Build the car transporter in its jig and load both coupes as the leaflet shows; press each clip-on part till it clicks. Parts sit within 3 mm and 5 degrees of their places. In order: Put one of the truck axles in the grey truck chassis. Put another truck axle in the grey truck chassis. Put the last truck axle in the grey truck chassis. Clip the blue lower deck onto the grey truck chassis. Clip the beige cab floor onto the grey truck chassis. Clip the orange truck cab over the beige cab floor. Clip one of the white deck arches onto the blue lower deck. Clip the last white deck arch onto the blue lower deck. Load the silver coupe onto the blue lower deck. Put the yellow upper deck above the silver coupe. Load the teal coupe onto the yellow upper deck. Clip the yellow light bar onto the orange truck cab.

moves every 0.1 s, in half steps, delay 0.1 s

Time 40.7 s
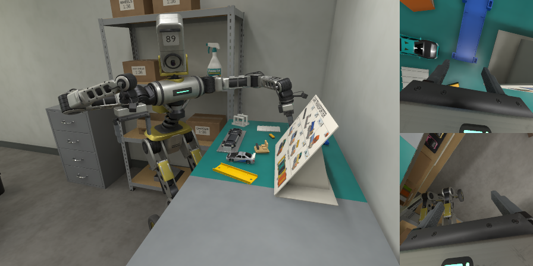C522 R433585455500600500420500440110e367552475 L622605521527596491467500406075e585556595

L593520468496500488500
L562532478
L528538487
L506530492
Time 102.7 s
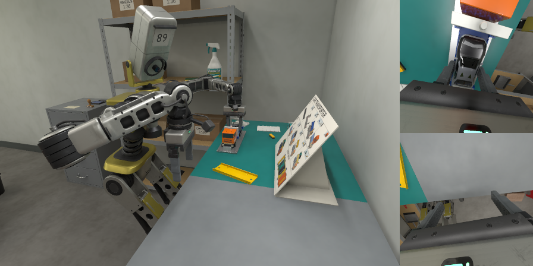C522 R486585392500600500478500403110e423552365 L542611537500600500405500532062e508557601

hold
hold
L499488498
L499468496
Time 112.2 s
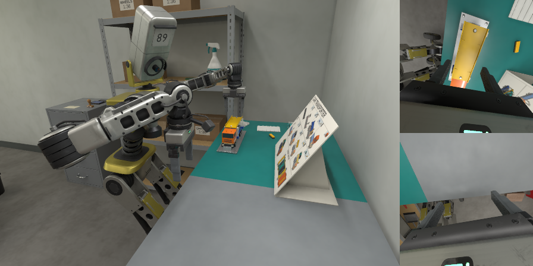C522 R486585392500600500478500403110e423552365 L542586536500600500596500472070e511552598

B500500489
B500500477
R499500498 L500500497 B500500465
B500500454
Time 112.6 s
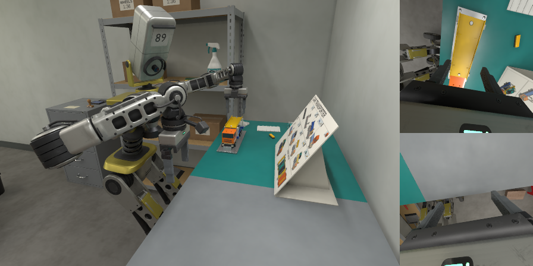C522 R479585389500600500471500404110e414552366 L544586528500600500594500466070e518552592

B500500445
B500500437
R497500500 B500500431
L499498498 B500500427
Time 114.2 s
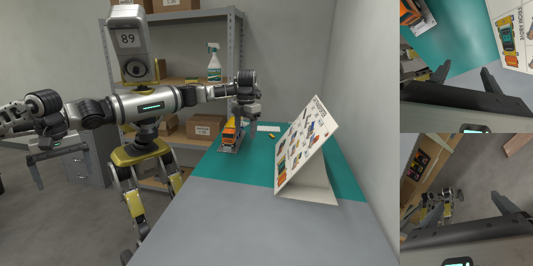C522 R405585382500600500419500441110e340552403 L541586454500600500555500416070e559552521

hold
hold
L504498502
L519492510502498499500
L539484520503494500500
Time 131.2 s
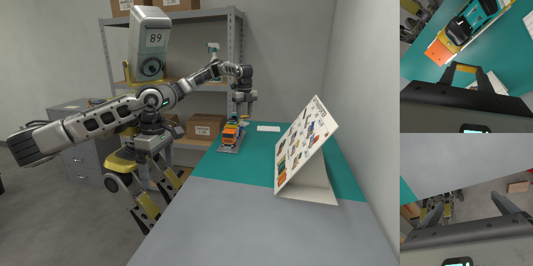C522 R469585385500600500463500407110e403552368 L546585512501600500599499515045e523533581

L415490456501574502500
L435524465500558503500
L460550479498540501500
L481552490498522501500
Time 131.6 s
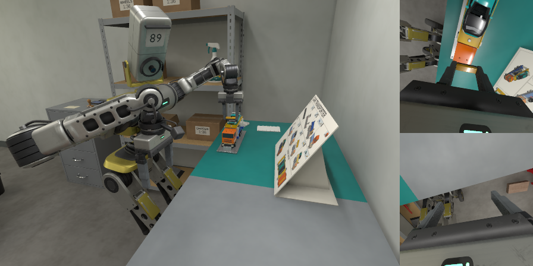C522 R469585385500600500463500407110e403552368 L532589505501600500595499470045e526533577

L493538495
L499520498
hold
hold
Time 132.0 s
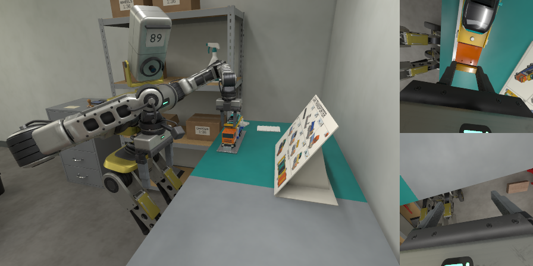C522 R469585385500600500463500407110e403552368 L531594504500600500594500467045e527535576

L500500500
L500502500
L500508500497498505500
L500516500492496509500
L502522499
L502522499e502504499
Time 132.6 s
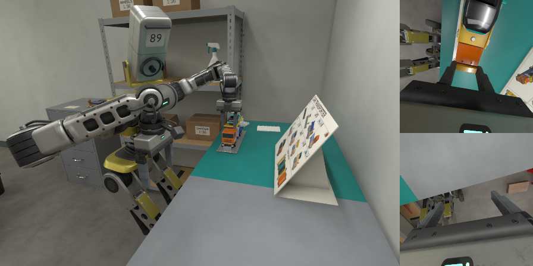C522 R469585385500600500463500407110e403552368 L531597504496600496595503469045e527537578

L500518500e502502499
L500512500e502504499
hold
hold
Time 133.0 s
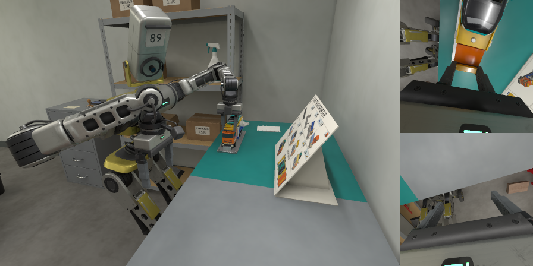C522 R469585385500600500463500407110e403552368 L531599504497600496595502469045e527537578

L498500501500500503500
L498492501
L500492500
hold
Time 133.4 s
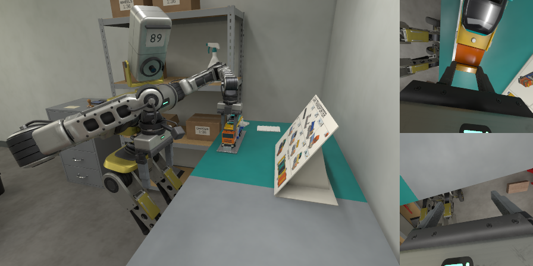C522 R469585385500600500463500407110e403552368 L531598504496600496595503469045e527537578

hold
L500504500
L500508500
L500510500
L500508500
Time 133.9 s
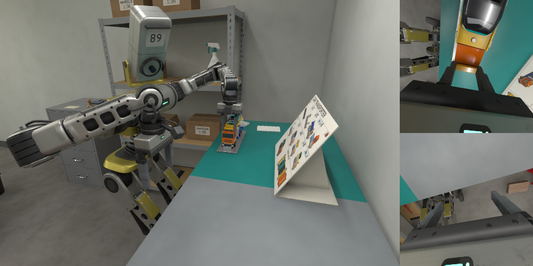C522 R469585385500600500463500407110e403552368 L531599504496600496595503469045e527538578

hold
hold
L500500500
L498494501
L500492500
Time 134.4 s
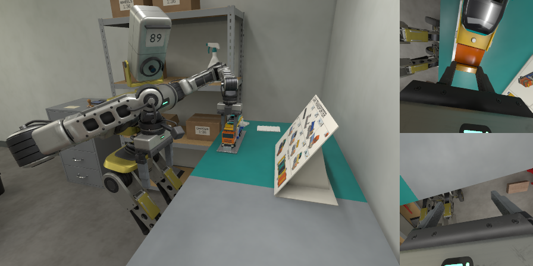C522 R469585385500600500463500407110e403552368 L531599504496600496595503469045e527538578

hold
hold
hold
L500500500503500497500
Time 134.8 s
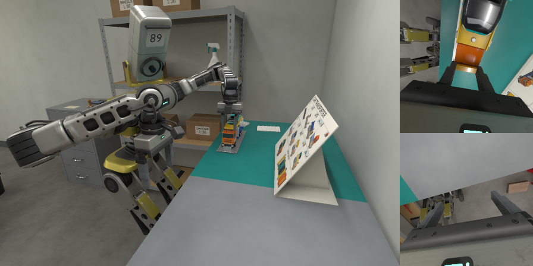C522 R469585385500600500463500407110e403552368 L531598504496600496595503469045e527537578

L500502500506500492500
L498504501506502492500
L500506503
L501508502502500499500
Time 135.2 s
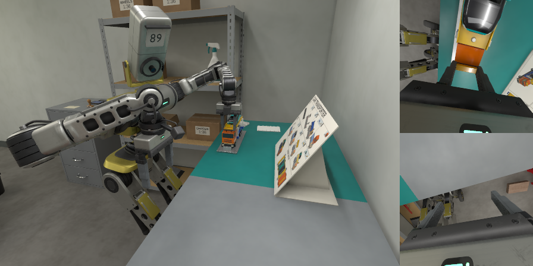C522 R469585385500600500463500407110e403552368 L531599504500600500595500468045e528536576

L500510500
hold
hold
hold
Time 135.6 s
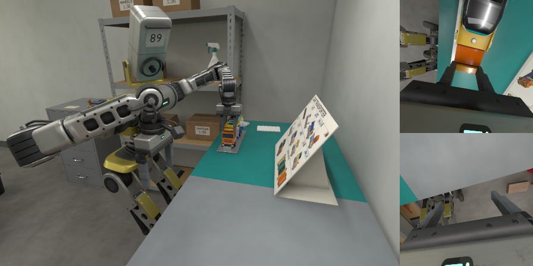C522 R469585385500600500463500407110e403552368 L531600504500600500595500468045e528537576

L500506500
L500512500
L500516500
L500520500
L500520500
hold
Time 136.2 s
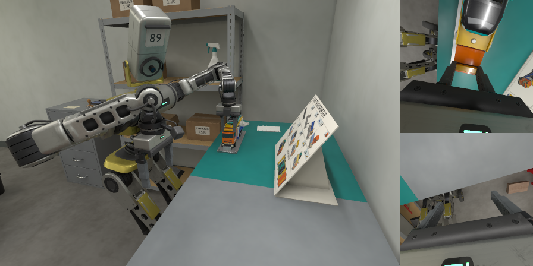C522 R469585385500600500463500407110e403552368 L531601505501600500595499468045e528537576

L500510500e499496498
L499504498
L499502498
hold
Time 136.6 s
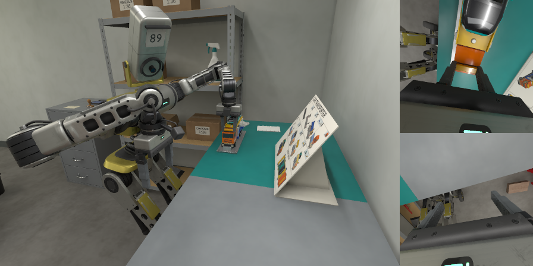C522 R469585385500600500463500407110e403552368 L531601505500600500595500468045e528536576

hold
L500500500
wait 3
L500500500500500500511
hold
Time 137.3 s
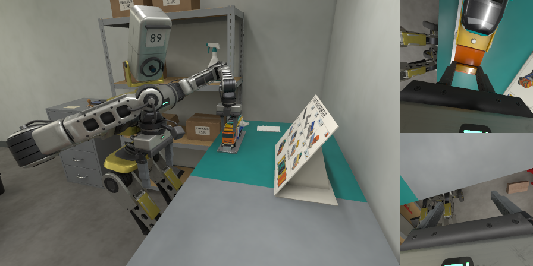C522 R469585385500600500463500407110e403552368 L531601505500600500595500468056e528536576

hold
L500486500500498500500
L499468506500496500500
L499454521500492500500
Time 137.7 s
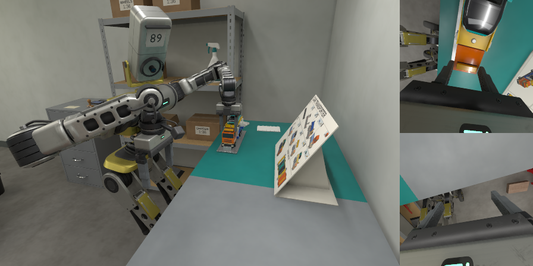C522 R469585385500600500463500407110e403552368 L531597505500600500595500470056e527535577

L499446542500486500500
L498438564500480500500
L498434577500476500500
L497442572500478500500
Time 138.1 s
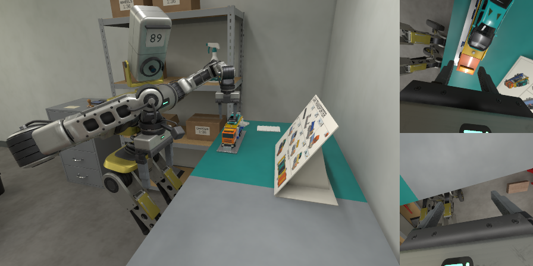C522 R469585385500600500463500407110e403552368 L531584518501600499599499484056e518536589

L497450559501482502500
L500462544501486502500
L500474531503492500500
L500488518503496500500
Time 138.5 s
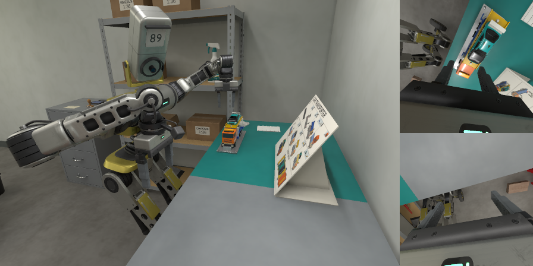C522 R469585385500600500463500407110e403552368 L530575528500600500600500494056e512538596

hold
hold
L500500500500500500500
hold
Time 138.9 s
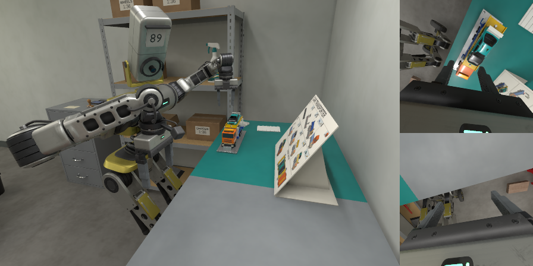C522 R469585385500600500463500407110e403552368 L530574529500600500600500495056e512538596

hold
hold
hold
hold
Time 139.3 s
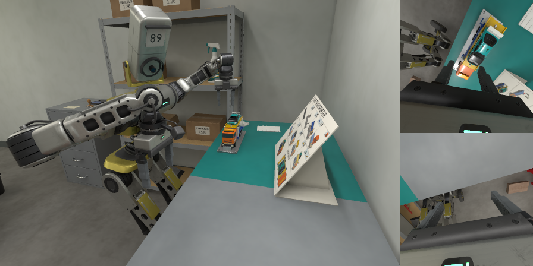C522 R469585385500600500463500407110e403552368 L530574529500600500600500495056e512538596

hold
hold
hold
hold
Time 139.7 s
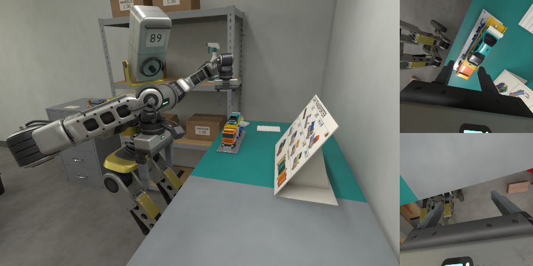C522 R469585385500600500463500407110e403552368 L530574529500600500600500495056e512538596

done
